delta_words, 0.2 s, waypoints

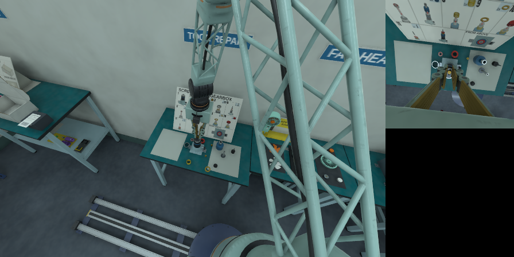R 33 725 514, 0 100 0, 95 0 -30, 14. Camera 864, 0 79 61, 100 0 0

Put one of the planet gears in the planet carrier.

R right 0 tipaway 0 open 6
